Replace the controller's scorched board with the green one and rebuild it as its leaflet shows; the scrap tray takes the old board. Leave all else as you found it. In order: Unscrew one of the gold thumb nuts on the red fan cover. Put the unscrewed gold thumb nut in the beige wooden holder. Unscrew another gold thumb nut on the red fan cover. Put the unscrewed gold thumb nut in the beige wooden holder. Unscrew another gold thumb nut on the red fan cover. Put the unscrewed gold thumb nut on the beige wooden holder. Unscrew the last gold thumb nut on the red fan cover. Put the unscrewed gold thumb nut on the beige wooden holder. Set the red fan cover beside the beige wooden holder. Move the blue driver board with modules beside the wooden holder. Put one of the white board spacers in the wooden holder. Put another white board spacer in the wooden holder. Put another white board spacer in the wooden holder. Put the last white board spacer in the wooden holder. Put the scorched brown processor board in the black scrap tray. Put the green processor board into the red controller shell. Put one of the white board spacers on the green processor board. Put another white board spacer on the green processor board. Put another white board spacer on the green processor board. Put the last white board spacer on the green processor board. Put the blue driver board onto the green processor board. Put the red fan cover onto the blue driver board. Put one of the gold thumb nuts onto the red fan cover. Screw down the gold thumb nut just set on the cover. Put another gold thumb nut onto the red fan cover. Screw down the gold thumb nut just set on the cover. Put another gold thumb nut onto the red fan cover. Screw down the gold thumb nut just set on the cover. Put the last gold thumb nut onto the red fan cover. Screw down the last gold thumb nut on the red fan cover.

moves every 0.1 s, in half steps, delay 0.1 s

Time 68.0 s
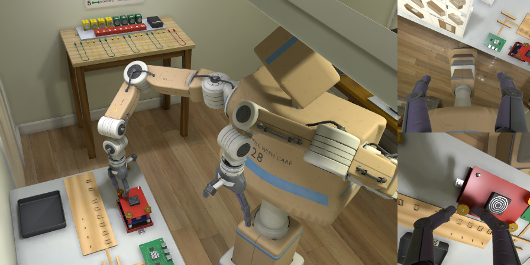C538 R439793526501600499554499416030t500476646i500523647e459687562 L530713440500600500425500566126t500575646i500426647e578634413

R504496502500602500500
R503498500500602500500
R503498500500604500500
R503496500500604500500
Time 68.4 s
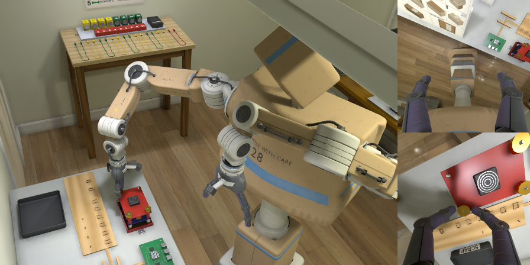C538 R439793526500600499479499402030t500476646i500523647e460688563 L530713440500600500425500566126t500575646i500426647e578634413

R503496500500602500500
R504496499500600500500
R504496499500604500500e498500494
R503496500501602502500
